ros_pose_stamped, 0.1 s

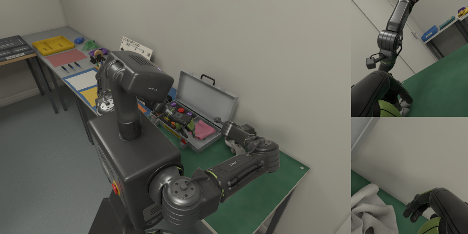R 623 44 99, 26 0 -96, 96 3 26, 35, tips 15 22 125, 24 72 125, 7 72 125, -10 40 66, -21 39 59. L 396 211 126, 22 -45 -86, -36 78 -50, 19, tips 15 -23 124, 15 -70 126, 7 -44 74, -10 -40 66, -21 -39 60. Base. Camera -142 -480 937, 43 66 -62, 83 -56 -2
right_pose: {position: {x: 0.6231, y: 0.0441, z: 0.0988}, orientation: {x: 0.690, y: 0.711, z: 0.093, w: 0.096}}
right_gripper: {position: 0.0353}
right_thumb: {thumb_x: 0.0151, thumb_y: 0.0218, thumb_z: 0.1246}
right_index: {index_x: 0.0242, index_y: 0.0720, index_z: 0.1250}
right_middle: {middle_x: 0.0065, middle_y: 0.0722, middle_z: 0.1249}
right_ring: {ring_x: -0.0098, ring_y: 0.0397, ring_z: 0.0664}
right_little: {little_x: -0.0214, little_y: 0.0388, little_z: 0.0594}
left_pose: {position: {x: 0.3958, y: 0.2105, z: 0.1258}, orientation: {x: -0.208, y: 0.943, z: -0.254, w: 0.059}}
left_gripper: {position: 0.0185}
left_thumb: {thumb_x: 0.0147, thumb_y: -0.0234, thumb_z: 0.1244}
left_index: {index_x: 0.0153, index_y: -0.0701, index_z: 0.1256}
left_middle: {middle_x: 0.0067, middle_y: -0.0437, middle_z: 0.0740}
left_ring: {ring_x: -0.0097, ring_y: -0.0405, ring_z: 0.0658}
left_little: {little_x: -0.0210, little_y: -0.0387, little_z: 0.0600}
base: {forward: 0.0000, left: 0.0000, turn_left: 0.000}

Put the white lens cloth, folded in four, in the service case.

right_pose: {position: {x: 0.6240, y: 0.0445, z: 0.0970}, orientation: {x: 0.686, y: 0.716, z: 0.091, w: 0.093}}
right_gripper: {position: 0.0446}
right_thumb: {thumb_x: 0.0151, thumb_y: 0.0168, thumb_z: 0.1246}
right_index: {index_x: 0.0232, index_y: 0.0770, index_z: 0.1260}
right_middle: {middle_x: 0.0065, middle_y: 0.0772, middle_z: 0.1259}
right_ring: {ring_x: -0.0098, ring_y: 0.0398, ring_z: 0.0666}
right_little: {little_x: -0.0208, little_y: 0.0389, little_z: 0.0586}
left_pose: {position: {x: 0.3957, y: 0.2106, z: 0.1259}, orientation: {x: -0.208, y: 0.943, z: -0.254, w: 0.059}}
left_gripper: {position: 0.0179}
left_thumb: {thumb_x: 0.0149, thumb_y: -0.0234, thumb_z: 0.1242}
left_index: {index_x: 0.0147, index_y: -0.0699, index_z: 0.1254}
left_middle: {middle_x: 0.0067, middle_y: -0.0436, middle_z: 0.0734}
left_ring: {ring_x: -0.0097, ring_y: -0.0405, ring_z: 0.0654}
left_little: {little_x: -0.0208, little_y: -0.0386, little_z: 0.0600}
base: {forward: 0.0002, left: 0.0002, turn_left: 0.000}
